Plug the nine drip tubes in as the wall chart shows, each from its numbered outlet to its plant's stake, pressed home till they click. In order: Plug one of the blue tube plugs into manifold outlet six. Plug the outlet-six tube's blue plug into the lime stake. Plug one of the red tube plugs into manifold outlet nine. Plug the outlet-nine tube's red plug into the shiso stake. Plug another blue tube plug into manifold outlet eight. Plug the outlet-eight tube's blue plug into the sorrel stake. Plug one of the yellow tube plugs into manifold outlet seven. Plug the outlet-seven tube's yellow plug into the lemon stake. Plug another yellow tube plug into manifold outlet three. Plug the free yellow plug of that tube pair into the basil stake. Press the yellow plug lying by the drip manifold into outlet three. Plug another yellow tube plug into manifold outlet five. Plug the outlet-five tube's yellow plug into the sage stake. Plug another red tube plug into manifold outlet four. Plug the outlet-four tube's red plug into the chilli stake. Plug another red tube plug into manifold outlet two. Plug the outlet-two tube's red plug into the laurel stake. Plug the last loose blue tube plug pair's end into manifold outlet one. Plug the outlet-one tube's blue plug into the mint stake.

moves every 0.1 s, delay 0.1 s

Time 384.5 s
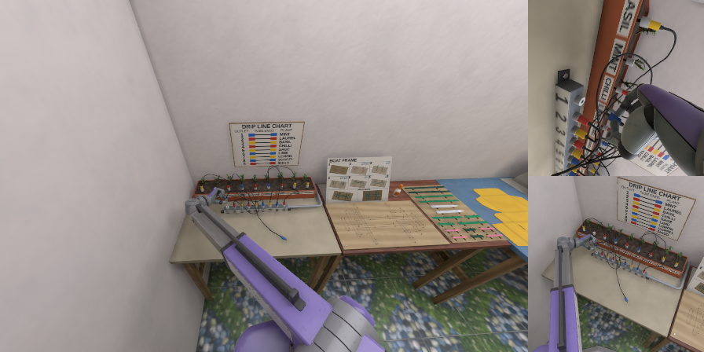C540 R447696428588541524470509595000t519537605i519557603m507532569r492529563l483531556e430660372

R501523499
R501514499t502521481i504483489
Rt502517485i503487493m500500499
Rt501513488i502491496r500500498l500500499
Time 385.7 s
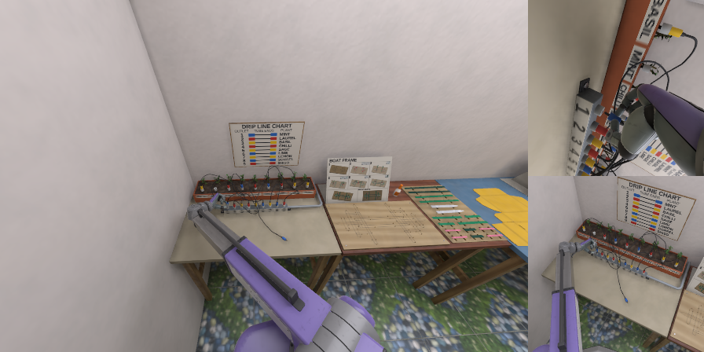C540 R447704427588542524469509595000t519537604i519559605m507532569r492528563l483531556e430670372

R500499499501500496500
R498499498502500492500t501511491m500500501
R497500498502500490500
R498500498502500490500
R500501498502500493500
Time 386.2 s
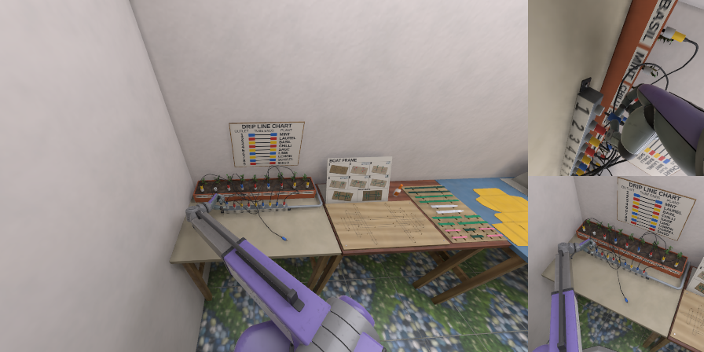C540 R446704427591534525470510595000t519537604i519559605m507532569r492528563l483531556e427673372

R500502498
R501504499
R501505500
R501504500
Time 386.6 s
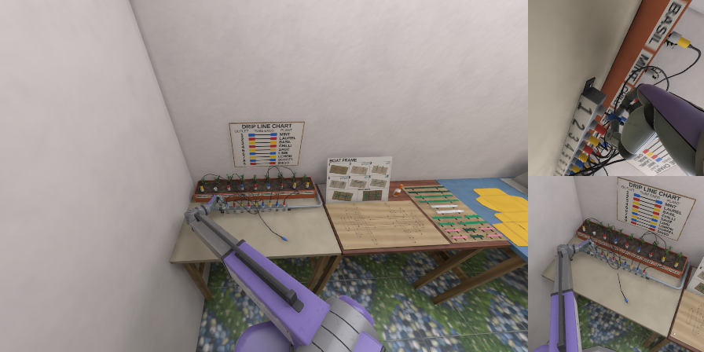C540 R446705427593528526471510595000t519537604i519559605m507532570r492528563l483531556e426676371

hold
Rt502512491i502488493
Rt502514490i502485490
Rt502515489i502483488
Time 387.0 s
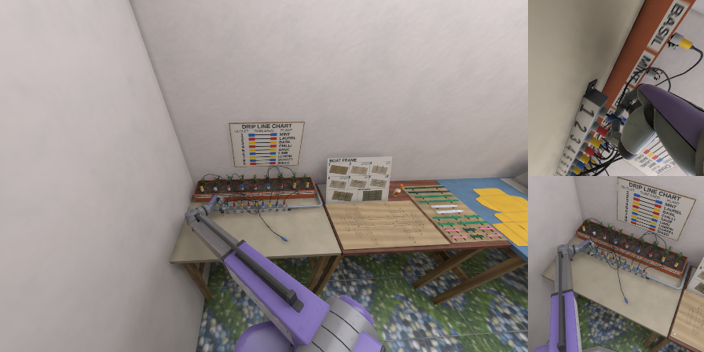C540 R446706427593528526471510595000t519538602i520559606m507532570r492528563l483531556e425677371

Rt501514494i502484487
Rt501516492i503483486
Rt502517490i504483485
Rt503518488i505483485
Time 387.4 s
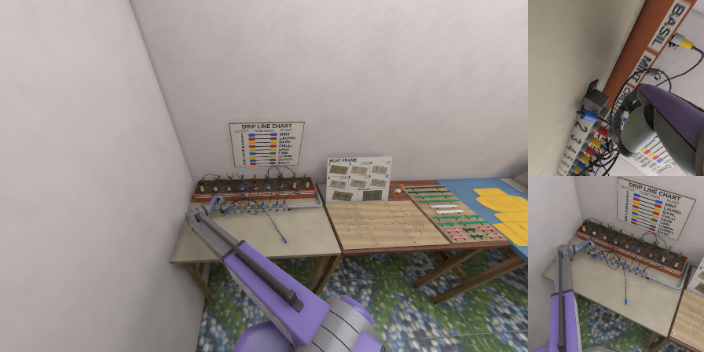C540 R446706427593528526471510595000t518544600i520552602m507532570r492528563l483531556e426677371

Ri504482484
hold
R500498498t502515489i504485486m500500499r500500498l500501499
R497493493499498502500t502511493i503489490m500499497r500499497l500500498
